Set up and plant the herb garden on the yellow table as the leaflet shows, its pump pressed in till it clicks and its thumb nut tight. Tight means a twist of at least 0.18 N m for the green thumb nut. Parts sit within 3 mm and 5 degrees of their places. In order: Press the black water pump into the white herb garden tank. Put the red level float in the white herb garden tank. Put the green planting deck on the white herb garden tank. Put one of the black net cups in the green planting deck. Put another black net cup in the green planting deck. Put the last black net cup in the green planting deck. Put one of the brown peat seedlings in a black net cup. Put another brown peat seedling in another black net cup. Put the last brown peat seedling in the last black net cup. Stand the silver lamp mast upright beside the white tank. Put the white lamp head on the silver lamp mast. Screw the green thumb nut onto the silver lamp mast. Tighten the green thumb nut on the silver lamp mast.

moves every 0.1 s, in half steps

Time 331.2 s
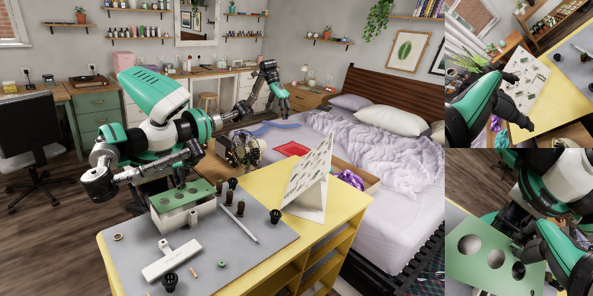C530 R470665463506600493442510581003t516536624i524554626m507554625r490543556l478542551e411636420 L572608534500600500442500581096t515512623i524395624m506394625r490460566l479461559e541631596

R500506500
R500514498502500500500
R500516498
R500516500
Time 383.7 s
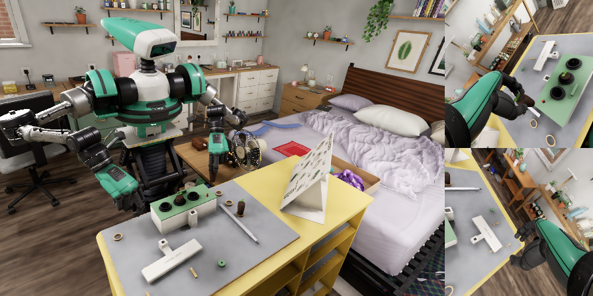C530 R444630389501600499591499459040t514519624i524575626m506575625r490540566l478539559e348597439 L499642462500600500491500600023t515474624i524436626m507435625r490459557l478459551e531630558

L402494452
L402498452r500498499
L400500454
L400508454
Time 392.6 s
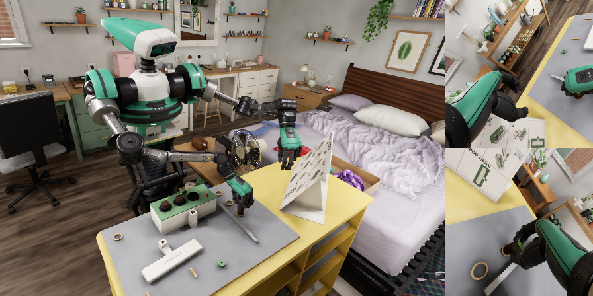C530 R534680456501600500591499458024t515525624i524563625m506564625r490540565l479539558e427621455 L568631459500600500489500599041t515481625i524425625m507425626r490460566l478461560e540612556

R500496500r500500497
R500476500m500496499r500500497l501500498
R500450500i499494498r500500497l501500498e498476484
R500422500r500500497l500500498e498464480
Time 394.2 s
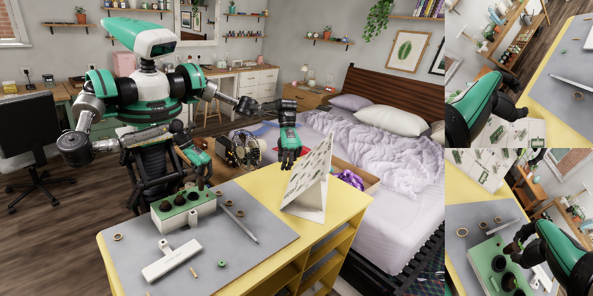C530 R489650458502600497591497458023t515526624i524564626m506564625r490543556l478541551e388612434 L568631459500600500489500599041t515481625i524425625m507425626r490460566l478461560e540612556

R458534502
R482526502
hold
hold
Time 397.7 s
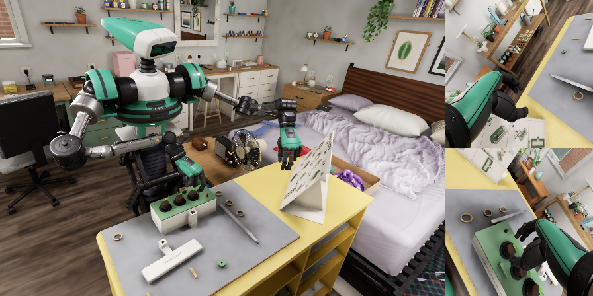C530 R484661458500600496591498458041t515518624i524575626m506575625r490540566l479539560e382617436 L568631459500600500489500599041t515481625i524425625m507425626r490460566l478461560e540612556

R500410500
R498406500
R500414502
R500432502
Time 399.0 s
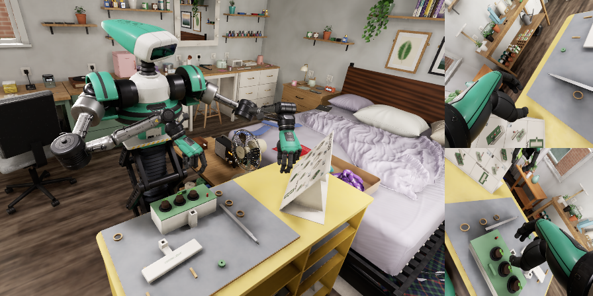C530 R484641459500600496591498458041t515518624i524575626m506575625r490540566l479539560e387617434 L567634459500600500489500599041t515481625i524425625m507425626r490460566l478461560e539618555

R500550500e512598514 L502550498e498564490
R500546500e514590514 L500544500e498562490
R500534502e518582512 L498534502e500556490
R500516502e520568510 L498514502e502542488
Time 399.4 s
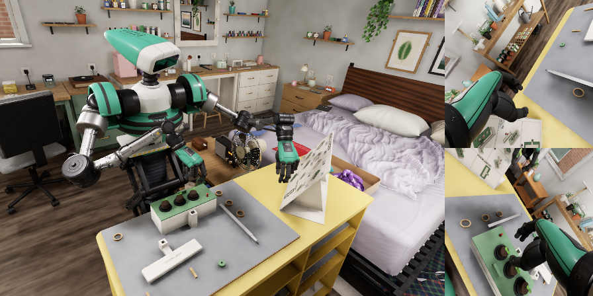C530 R484653459500600496591498458041t515518624i524575626m506575625r490540566l479539560e389637437 L568646458500600500489500599041t515481625i524425625m507425626r490460566l478461560e539632553

R500502502e516540510 Le500520490
R500496500498500500500 L500494500
hold
hold
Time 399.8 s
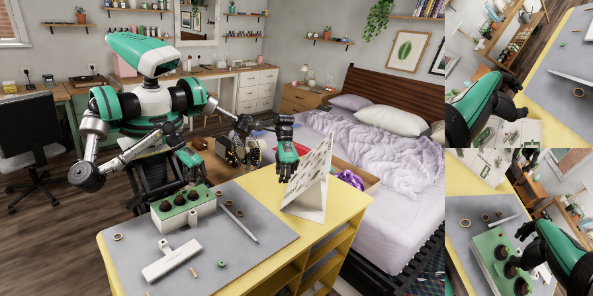C530 R484653459500600496591498458041t515518624i524575626m506575625r490540566l479539560e391642438 L568645459500600500489500599041t515481625i524425625m507425626r490460566l478461560e539634552

hold
R490486482 L490512492500508500500t500495500i500504501m500506500
R480470462 L478524486500518500500
R464470440502500500500 L468534480500528500500i500505500
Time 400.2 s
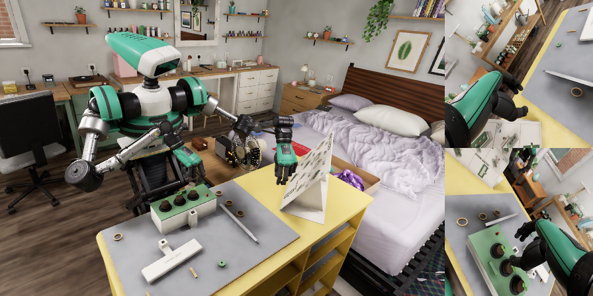C530 R482651456500600496591498458041t515518624i524575626m506575625r490540566l479539560e389641437 L566647458500600500494500600037t515479625i524427626m507427626r490460566l478461560e539635551

R452480420 L462540474500532500500t500496499i500502499m500502499
R448488410502500500500 L458544472500534500500t500499500i500502500
R448492408502500500500 L458544472500534500500i500501500
R448496408 L460546472500536500500
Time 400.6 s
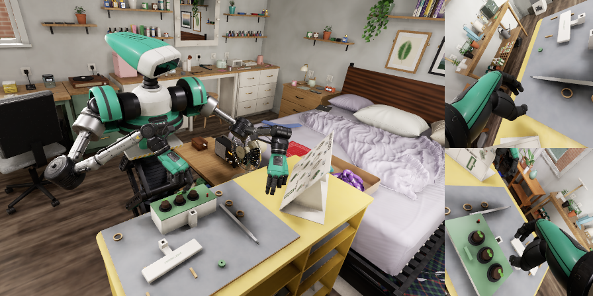C530 R472647439500600497591498458041t515518624i524575626m506575625r490540566l479539560e373637436 L558656452501600500518500598029t515475624i524430625m507431625r490460566l478461560e536638547

R448498410502500500500 L460544472500536502500
R448500410 L460544474500534502500
R448500408502500500500 L460544474500534500500
R448500408 L460544474500534500500
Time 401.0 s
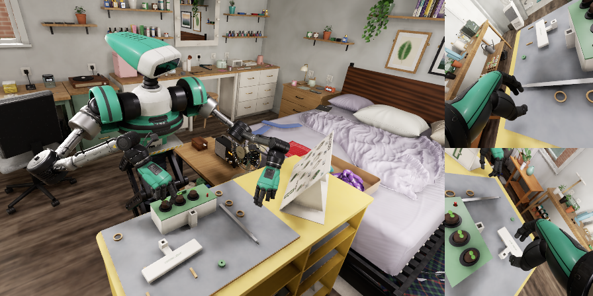C530 R461646419501600498591499459041t515518624i524575626m506575625r490540566l479539560e360632437 L550666446500600500543500590029t515476625i523431625m507431625r490460566l478461560e533640540

R448500408 L460544472500534500500
R448500410502500500500 L462546474500534500500
R450500414 L462548476500534500500
R458500428 L466550476500534500500
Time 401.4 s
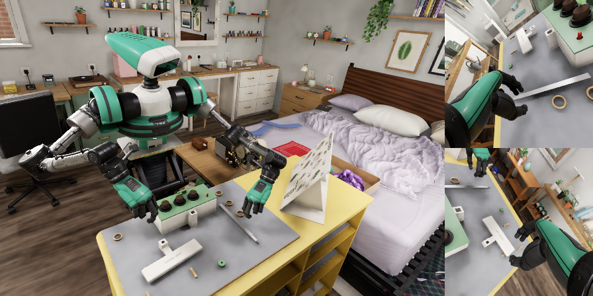C530 R448646397501600500591499459041t515518624i524575626m506575625r490540566l479539560e354629438 L540677439500600501567499574029t515476625i523431625m507431625r490460566l478461560e528639531

R468500448 L470550480500534500500
R484500474 L478544486500528500500
R496498492 L486536492498520500500
L494520496
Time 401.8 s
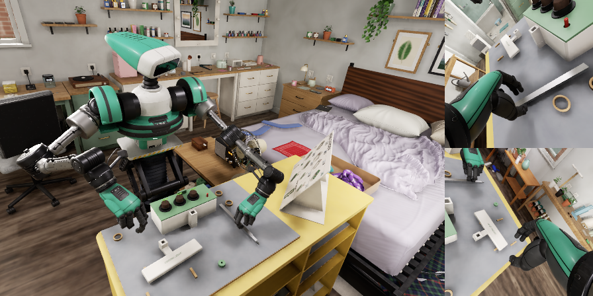C530 R444646389501600500591499459041t515518624i524575626m506575625r490540566l479539560e354628438 L535687436500600500581500558029t515476625i523431625m507431625r490460566l478461560e523637522

L500506500500502500500
hold
hold
R500500500 L500508498
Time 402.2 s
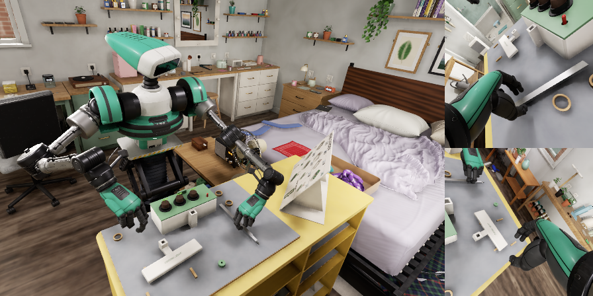C530 R444646389501600499591499459041t515518624i524575626m506575625r490540566l479539560e354628438 L535688436500600500582500557029t515476625i523431625m507431625r490460566l478461560e522637521

L502516498
L502518498498498498500
L502518500
L500514502500500500500
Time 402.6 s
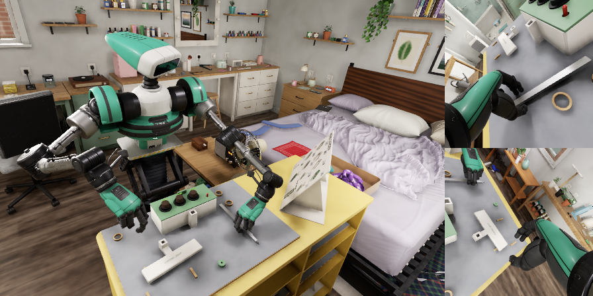C530 R444646389501600499591499459041t515518624i524575626m506575625r490540566l479539560e354628438 L536692435501600500581499558029t515476625i523431625m507431625r490460566l478461560e522638521

L500506500
hold
L500500500
Lt500496500i500503500m500502501
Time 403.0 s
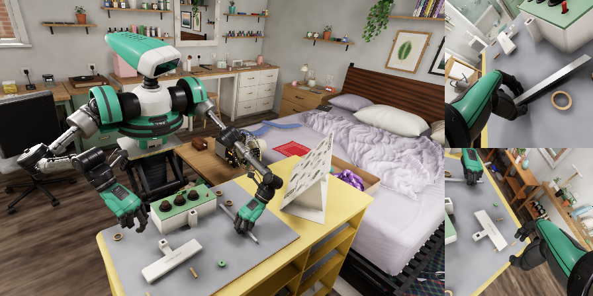C530 R444646389501600499591499459041t515518624i524575626m506575625r490540566l479539560e354628438 L536693435501600500582500558029t515476625i523431625m507431625r490460566l478461560e521637520

Lt500494500i500505500m500504501
Lt500494500m500504500
Lt500495500i500505500m500506500
Lt500495500i500505500m500506500
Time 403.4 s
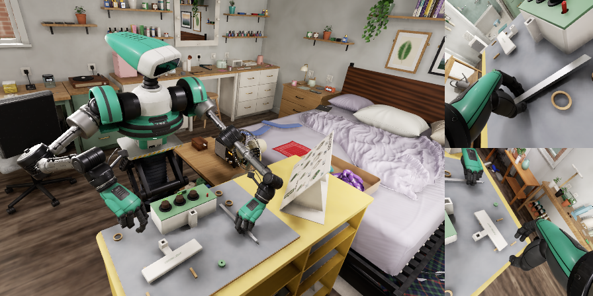C530 R444646389501600499591499459041t515518624i524575626m506575625r490540566l479539560e354628438 L536693435501600500582500558017t515469625i523437625m507437625r490460566l478461560e521637520

Lt500495500i500505500
Lt500495500i500505500m500506500
Lt500499500m500503500
Lt501494498i500503499m500503498l501500499
Lt501488496i499504498m499505497r500500497l501500497
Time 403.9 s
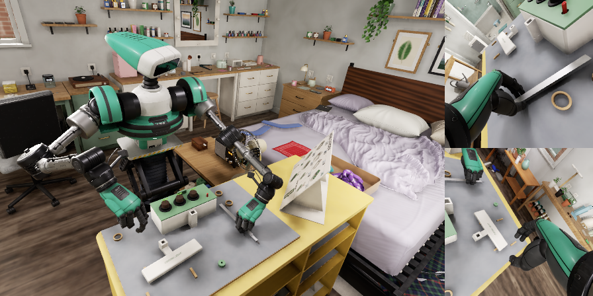C530 R444646389501600499591499459041t515518624i524575626m506575625r490540566l479539560e354628438 L536693435501600500582500558011t515467625i524441626m507441626r490460566l479461560e521637520

Lt502484494i499506497m499506496
Lt501485495r500500497
Li499508498m500508497r500500497l500500498
Lr500500497l500500498
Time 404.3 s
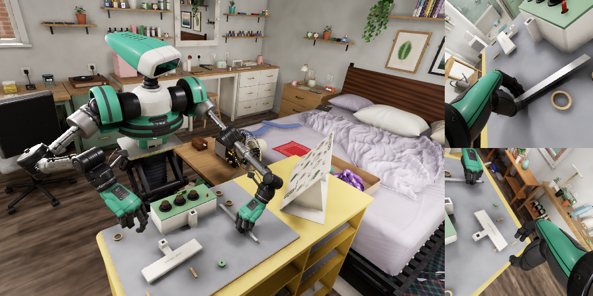C530 R444646389501600499591499459041t515518624i524575626m506575625r490540566l479539560e354628438 L536693435501600500581500558009t515465624i524440625m506440625r490460563l479461557e521637520

Ll501499498
Lr500500497l501499498
hold
L500496500m499507497r500499497l500500498
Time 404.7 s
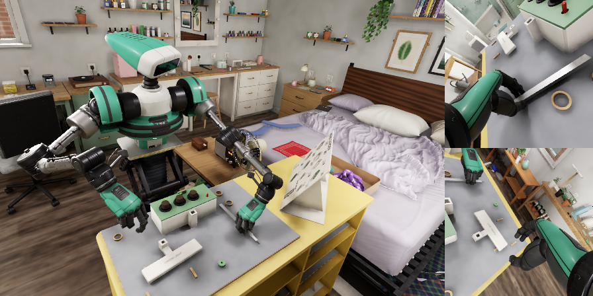C530 R444646389501600499591499459041t515518624i524575626m506575625r490540566l479539560e354628438 L536693435501600500581500558009t515465624i524441626m507441625r491460559l479460554e521637520

L498474500496500496500
L498446502490500494500l500500498
L500420504484500490500
L498402506476500484500r499499499l500499499
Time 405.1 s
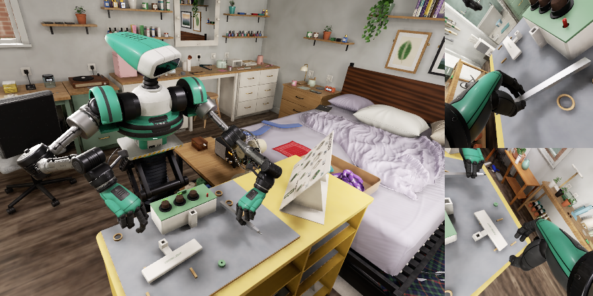C530 R444646389501600499591499459041t515518624i524575626m506575625r490540566l479539560e354628438 L536679435507599491582500558009t515465624i524441626m506441625r491459557l479460552e525640526

L496396506474500482500
L494398506474500482500e528498542
L494398504472500482500r500498499l500499499
L492402506472502482500
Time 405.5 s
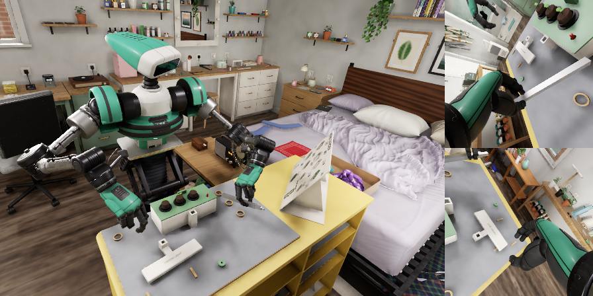C530 R444646389501600500591499459041t515518624i524575626m506575625r490540566l479539560e354628438 L535660436520594473581499558009t515465624i524441626m506441625r490458556l478459551e531640536

L486408506472502482500
L480416506470500480500
L470428508470500480500
L464438508472500480500
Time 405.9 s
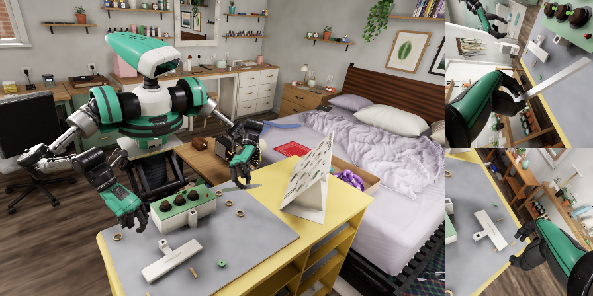C530 R444646389501600499591499459041t515518624i524575626m506575625r490540566l479539560e354628438 L530640436535580451582500558009t515465624i524441626m506441625r490457556l478458551e533641543

L458450508472500480500
L450460508470500480500
L442472510470502480500
L436482510470502480500
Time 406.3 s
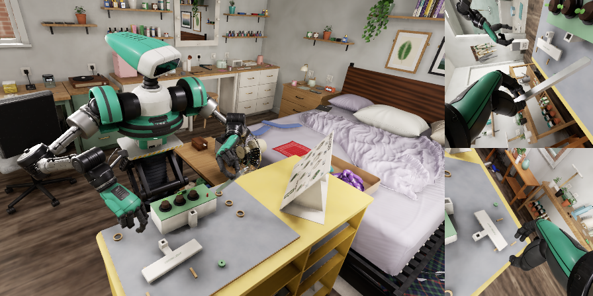C530 R444646389501600499591499459041t515518624i524575626m506575625r490540566l479539560e354628438 L521632437545564437582499558009t515465624i524441626m506441625r490457556l478458551e533644548

L430490510470500480500
L426498512472500480500
L422504512472502480500
L422506510470502480500
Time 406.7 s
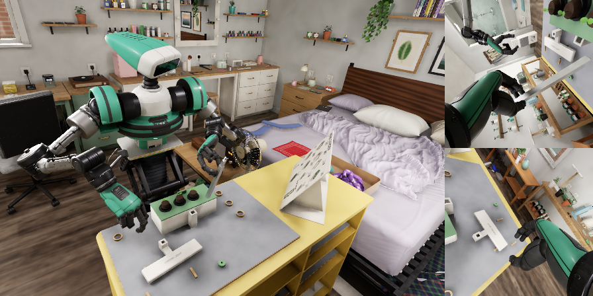C530 R444646389501600499591499459041t515518624i524575626m506575625r490540566l479539560e354628438 L503630439553538424582500557009t515465624i524441626m506441625r490457556l478458551e528651553

L424508510470500480500
L426512510470500480500
L430516510470500480500
L438522508472500480500
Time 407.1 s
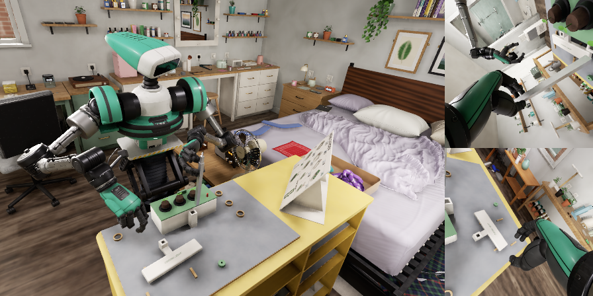C530 R444646389501600499591499459041t515518624i524575626m506575625r490540566l479539560e354628438 L487632441557512419582500557009t515465624i524441626m506441625r490457556l478458551e518662557

L456526506476500482500
L474528504482500486500
L488520502
Li498508497
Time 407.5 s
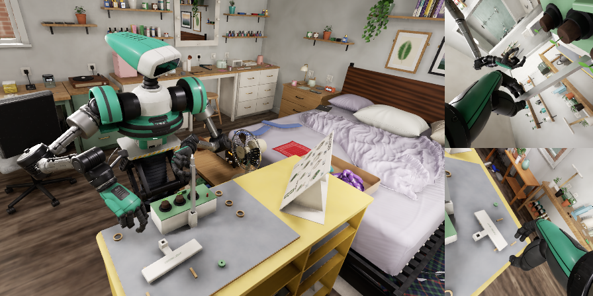C530 R444646389501600499591499459041t515518624i524575626m506575625r490540566l479539560e354628438 L482637442557499418582500557009t515465624i524441626m506441625r490457556l478458551e510668563

hold
hold
L502502502500504500500
L504506504502506502500
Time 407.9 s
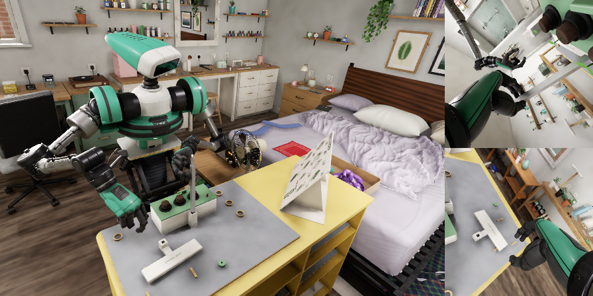C530 R444646389501600499591499459041t515518624i524575626m506575625r490540566l479539560e354628438 L482637442556499417583500556009t515465624i523441626m506441625r490457556l478458551e510667563

L504510504502504502500
L502512500
L500512500
L498510500
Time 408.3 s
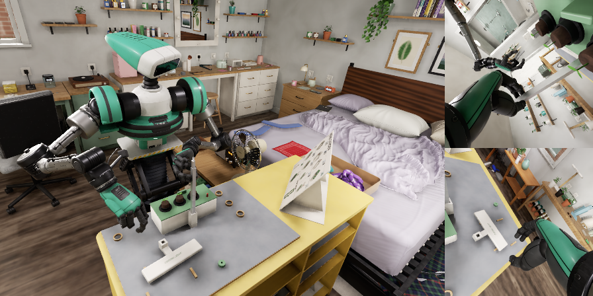C530 R444646389501600499591499459041t515518624i524575626m506575625r490540566l479539560e354628438 L483639442555501416584500555009t515465624i523441625m506441625r490457556l478458551e511667565

hold
L500502500
hold
hold
L500516500
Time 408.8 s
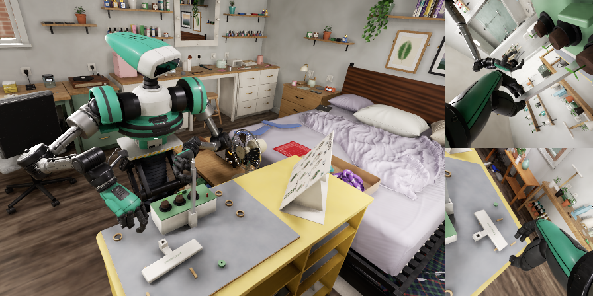C530 R444646389501600499591499459041t515518624i524575626m506575625r490540566l479539560e354628438 L483640442555501416584500555009t515465624i523441625m506441625r490457556l478458551e511667565

L500534500
L500540502
L500538502
L500532500
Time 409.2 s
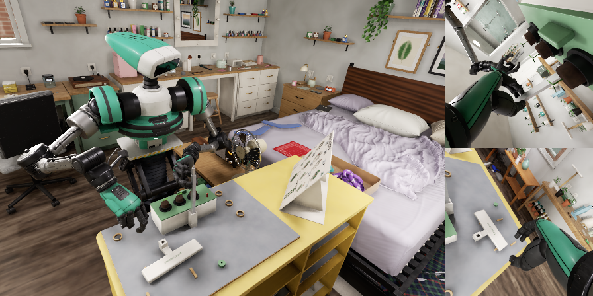C530 R444646389501600499591499459041t515518624i524575626m506575625r490540566l479539560e354628438 L483648442555501416584500555009t515465624i523441626m506441625r490457556l478458551e508669570

L498522500
hold
L500504500
L502504500
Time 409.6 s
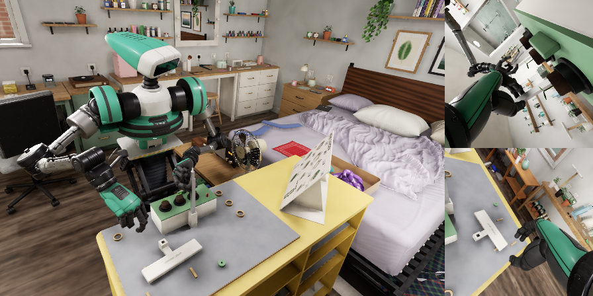C530 R444646390501600499591499459041t515518624i524575626m506575625r490540566l479539560e354628438 L482651442555500416584500555009t514465624i523441625m506441625r490457556l478458551e506669571

hold
Lt502490497i499506498m500505498
Lt501496499i500502499m500502499
Lt500501500i500499500m500499500
Lt500501500i500498500
Lt500502500i500498500m500498500
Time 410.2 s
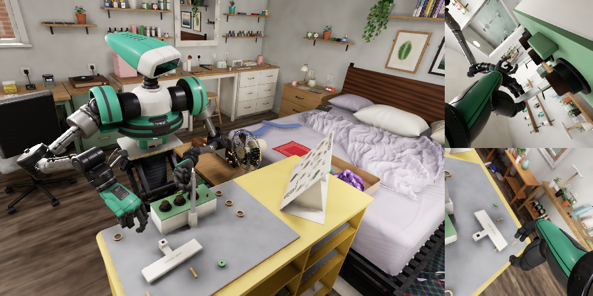C530 R444646389501600499591499459041t515518624i524575626m506575625r490540566l479539560e354628438 L483651442555500416584500555012t514467624i523440626m506440626r490457556l478458551e506670571

Lt501502500i500498500m500497500
L500498500t501505500i500495500m500494500r500501501l500501501
Lt501508500i500492500m500492500r500501502l501503503
Lr500502506l500501504
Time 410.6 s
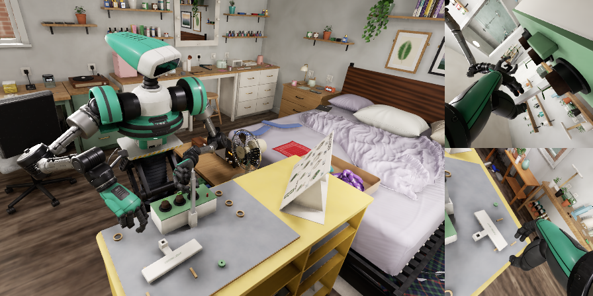C530 R444646389501600499591499459041t515518624i524575626m506575625r490540566l479539560e354628438 L483651442555501416584500555025t515473625i523433625m506433626r490458557l478460552e506669571

Lr500501504l501502504
Lr500503504l500501505
Lr500502503
Lr500501503l500500503
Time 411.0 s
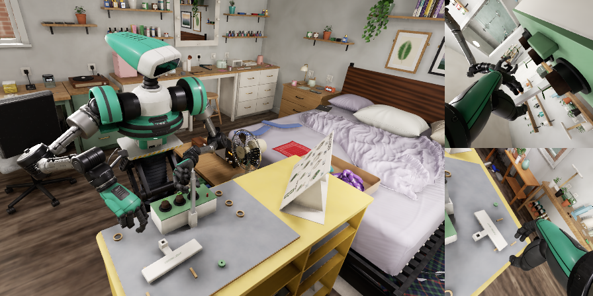C530 R444646389501600499591499459041t515518624i524575626m506575625r490540566l479539560e354628438 L483651442555501416584500555030t515476624i523431625m506430626r490461562l478461557e506669571

Lr500500502
L498498502l501500502
L492500514r500499502
L482502530
L472500544e472506542
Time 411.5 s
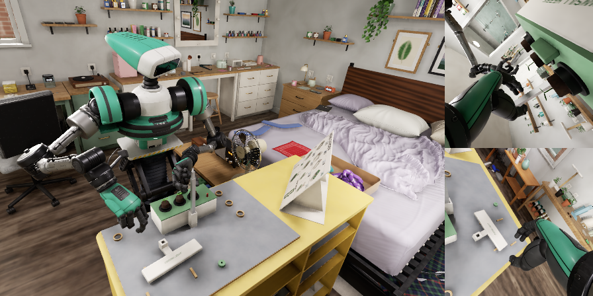C530 R444646389501600499591499459041t515518624i524575626m506575625r490540566l479539560e354628438 L481652445555501416584500555030t515476624i523431625m506430626r490460565l479461560e505670574

L464498552e466506550
L458498560e462504556
L458500560e462500560
L464500550e466498550
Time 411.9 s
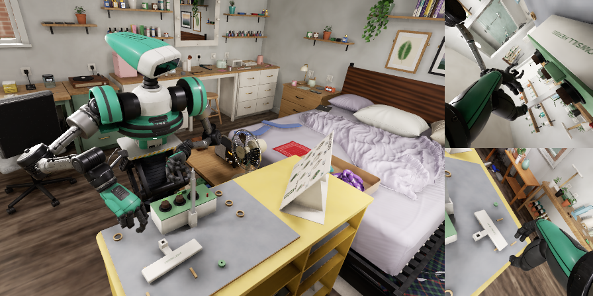C530 R444646389501600499591499459041t515518624i524575626m506575625r490540566l479539560e354628438 L473651456555501416584500555030t515476624i523430625m506430626r490460566l479461560e497670585

L474500534e474496538
L488500518e484498520
hold
hold
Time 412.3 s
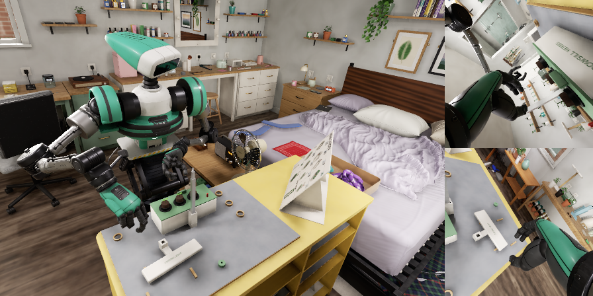C530 R444646390501600499591499459041t515518624i524575626m506575625r490540566l479539560e354628438 L469651462555501416584500555030t515476624i523430625m506430626r490460566l479461560e493670590

hold
L500500500 B500500501
B498498509
B495495522
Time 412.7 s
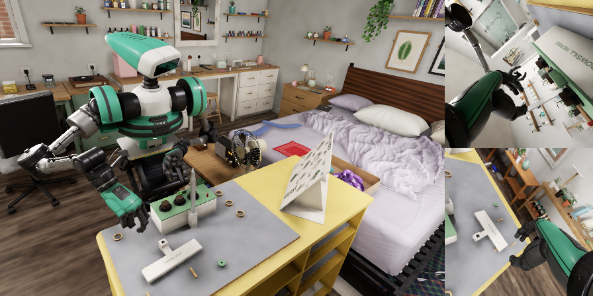C530 R445646390501600499592499460041t515518624i524575626m506575625r490540566l479539560e354628438 L469651462556501417583500556030t515476624i523430625m506430626r490460566l479461560e492670591

B491491537
B488487550
B486484561
B485482568
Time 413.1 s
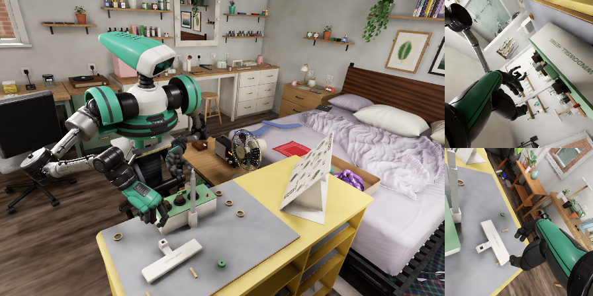C530 R460646395501600500596499473041t515518624i524575626m506575625r490540566l479539560e363628429 L473651471567501426574500567030t515476624i523430625m506430626r490460566l479461560e477670601

B484482570
B484482568
B485484563
B488486554
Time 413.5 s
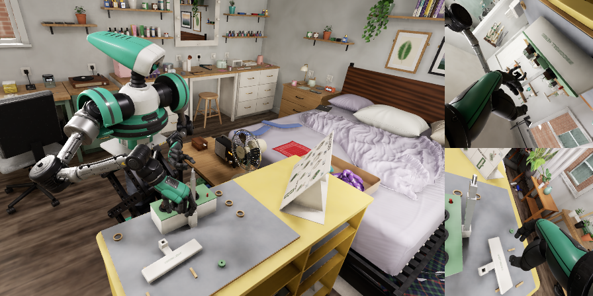C530 R476646405501600500600499491041t515518624i524575626m506575625r490540566l479539560e376628420 L475651481579501439561500579030t515476624i523430625m506430626r490460566l479461560e454670611

B491490541
B494493526
hold
hold
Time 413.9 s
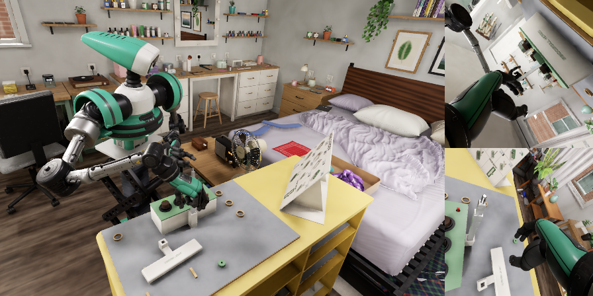C530 R485646411501600500600499502041t515518624i524575626m506575625r490540566l479539560e383628417 L476651487585501448552500585030t515476624i523430625m506430626r490460566l479461560e444670614

hold
hold
hold
R498502500500502500500
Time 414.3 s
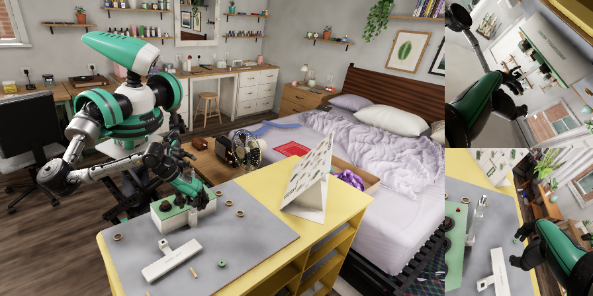C530 R485646411501600500600499502041t515518624i524575626m506575625r490540566l479539560e383628417 L476651487585501448552500585030t515476624i523430625m506430626r490460566l479461560e444670614

R490512500500510500500
R478524498500520500500
R468536496500528500500
R462544496500534500500
